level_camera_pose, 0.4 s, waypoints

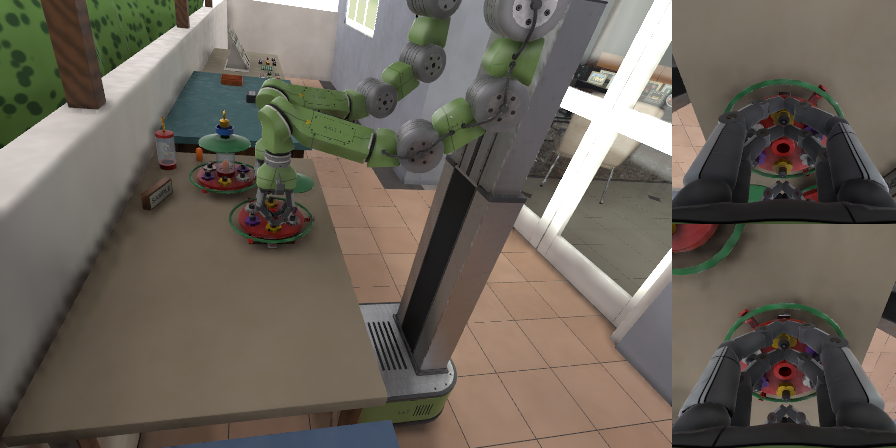R -121 510 946, 0 100 0, 98 0 19, 0, tips 18 -7 146, 18 6 146, -18 6 146, -18 -7 146. L -89 510 789, 0 100 0, -98 0 -20, 0, tips 18 6 146, 18 -7 146, -18 -6 146, -18 7 146. Base. Camera 611, 7 54 84, 99 -13 0
R470628486500600500598500519000t500500500i500500500m500500500r500500500 L478628447500600500402500480000t500500500i500500500m500500500r500500500 B500500500

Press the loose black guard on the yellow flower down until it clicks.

R470632486500600500598500519000t500502499i500497498m500496498r500503499 L478632447500600500402500480000t500498499i500503498m500502499r500496498
